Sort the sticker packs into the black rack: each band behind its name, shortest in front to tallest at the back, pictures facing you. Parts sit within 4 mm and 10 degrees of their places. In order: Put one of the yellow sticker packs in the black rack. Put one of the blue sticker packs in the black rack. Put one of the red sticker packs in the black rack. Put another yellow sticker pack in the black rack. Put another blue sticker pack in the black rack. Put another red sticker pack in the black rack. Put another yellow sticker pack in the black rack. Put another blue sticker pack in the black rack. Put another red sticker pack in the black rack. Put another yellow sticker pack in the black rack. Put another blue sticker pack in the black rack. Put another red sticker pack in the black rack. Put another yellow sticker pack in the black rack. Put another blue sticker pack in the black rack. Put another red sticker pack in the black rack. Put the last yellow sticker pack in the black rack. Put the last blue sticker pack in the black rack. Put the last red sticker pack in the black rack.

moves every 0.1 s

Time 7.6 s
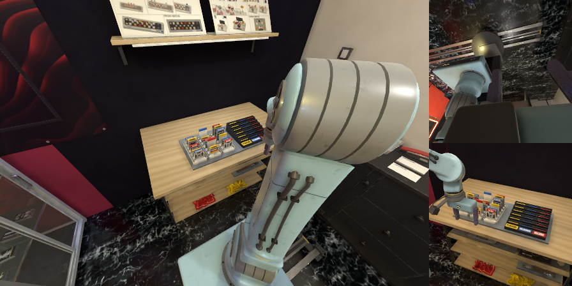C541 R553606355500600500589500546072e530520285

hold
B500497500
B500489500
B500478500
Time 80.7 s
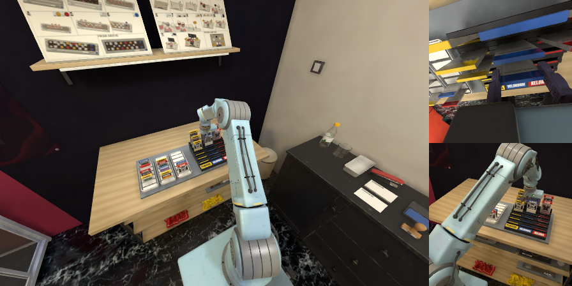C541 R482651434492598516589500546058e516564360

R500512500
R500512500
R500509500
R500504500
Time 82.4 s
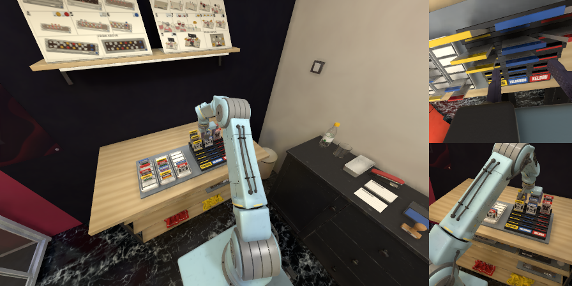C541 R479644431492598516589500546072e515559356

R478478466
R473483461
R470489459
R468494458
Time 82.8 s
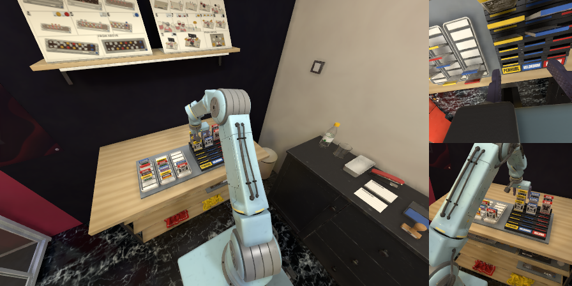C541 R468636414492598516589500546072e510548345

R468501458
R467506458
R468512459e483494487
R469517461499501499500
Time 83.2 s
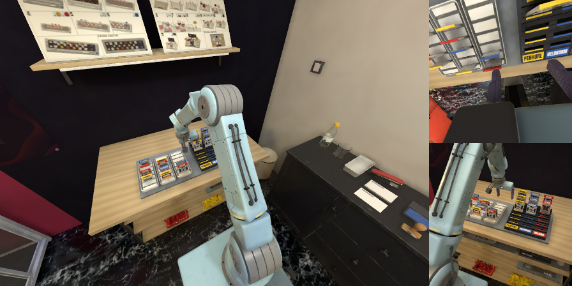C541 R456638398492598516589500546072e503543336

R474524466
R478530470
R485534478
R491535488
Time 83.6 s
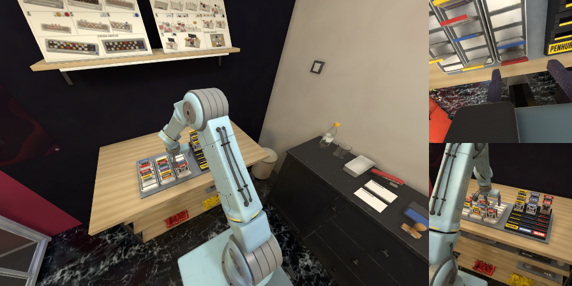C541 R445651383493599515589500546072e493545335

R496533495
R500529499
R502521501
R503512501
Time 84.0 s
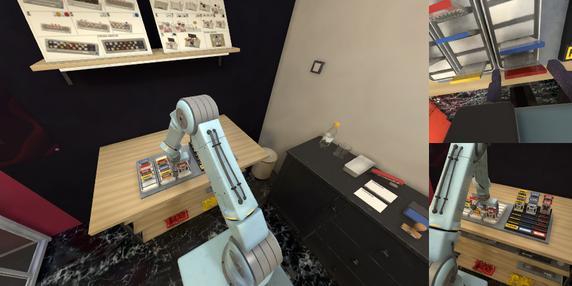C541 R444663381493599515589500546072e488551339

R502504501
R501501501
hold
hold
hold
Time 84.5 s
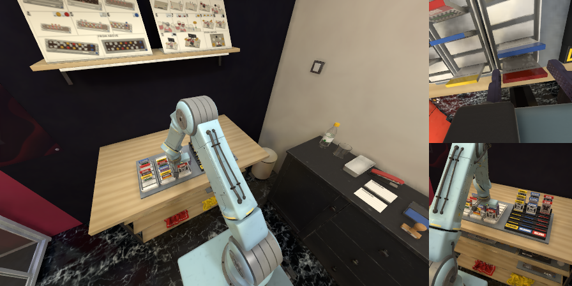C541 R444665382493599515589500546072e487552339

R501500500500500500484
R502500501
R502500501
R501499501
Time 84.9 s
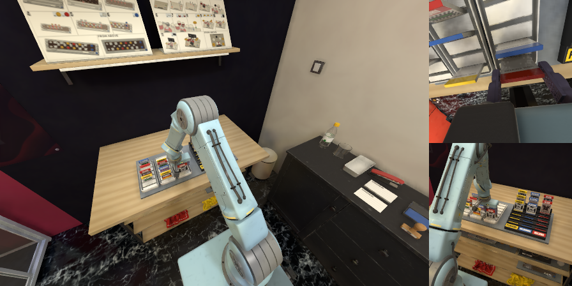C541 R445665382493599515589500546058e488552340

R500493500500500500497
R500485500
R502473502
R505462506
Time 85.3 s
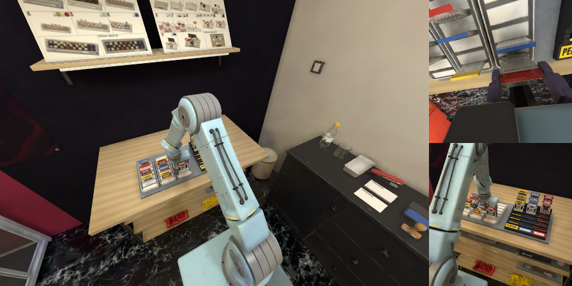C541 R446659383493599515589500546057e491548337

R512457513
R520457520
R529462526
R535469529
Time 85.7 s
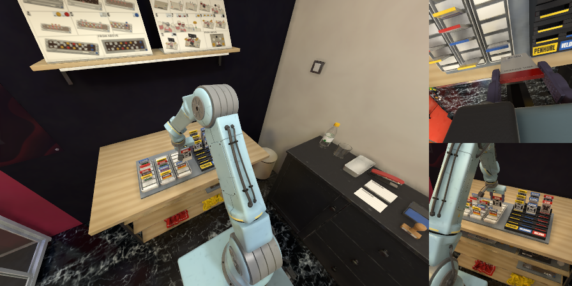C541 R454640391493599515589500545057e502542334

R538476531500499501500
R540480532
R541483533
R540485533
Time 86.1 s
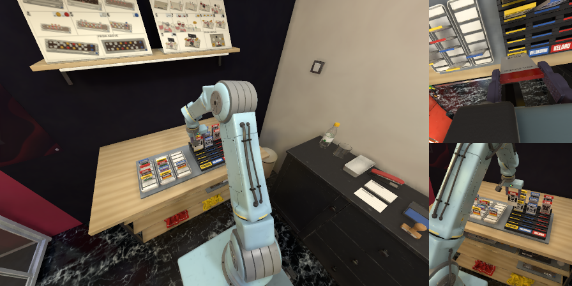C541 R471631405492599515589500546057e513541337

R540487535e523508514
R539488537
R537490539
R534491541
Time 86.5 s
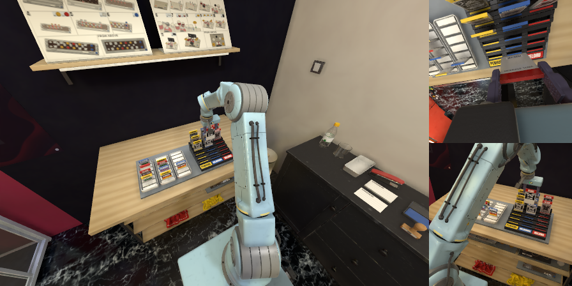C541 R488625421492599515589500546057e522545343

R529497541
R523504538
R516514531
R511524525
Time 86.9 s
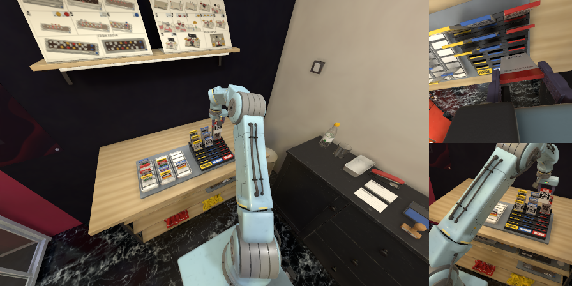C541 R498626436492599515589500546057e525556354

R506535518
R503542512
R501540506
R500533502
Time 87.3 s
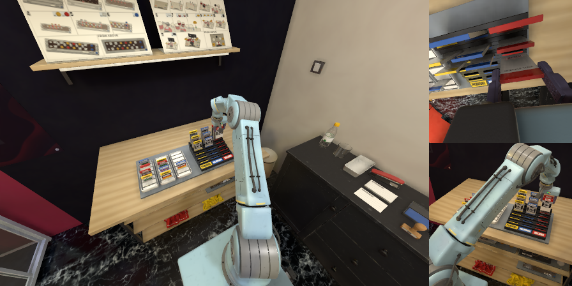C541 R500644443492599515589500546057e526566361

R500521500
R500513500
R500506500
hold
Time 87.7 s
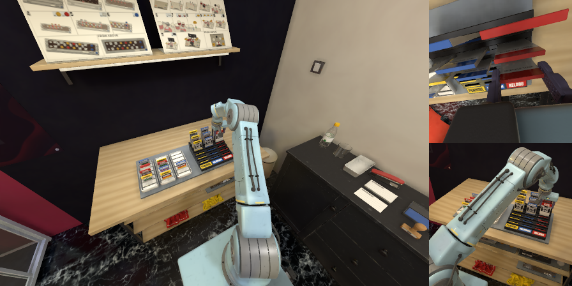C541 R500651443492599515589500546057e526569363

hold
hold
hold
R500501500
R500503499
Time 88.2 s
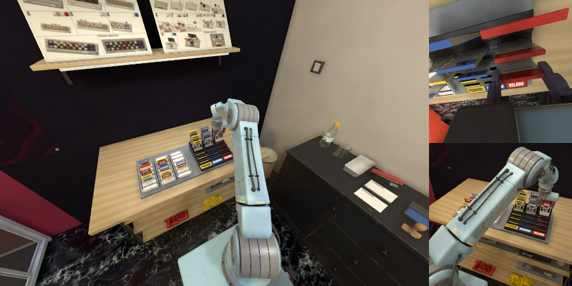C541 R500650443492598515589500546057e526569363

R501508499
R501512500
R500512500
R499509500
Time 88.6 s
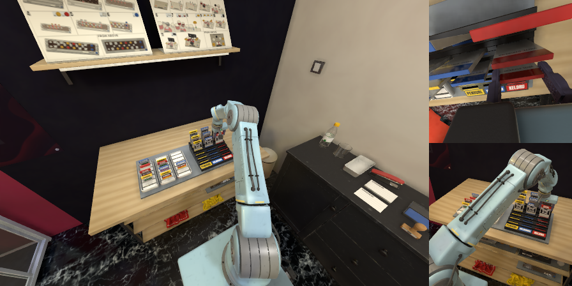C541 R500654443492599515589500546057e526570364

R500505500
hold
hold
hold
R499500499500499500515
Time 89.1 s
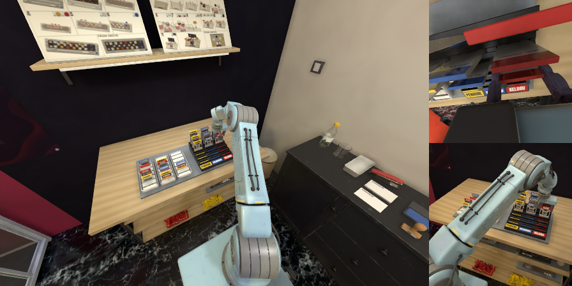C541 R500656443492598515589500546057e526571365

R498500499
R498499499
R498497499
R498492499
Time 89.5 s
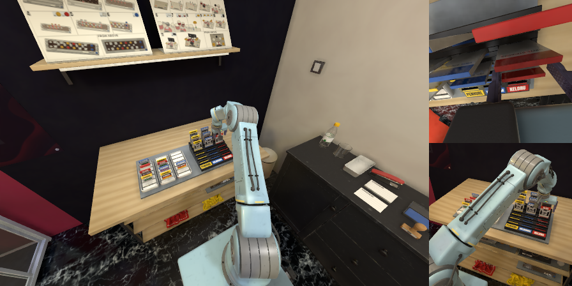C541 R500655443492598515588500547072e525570364

R499487499
R498479499
R496472497
R490471490
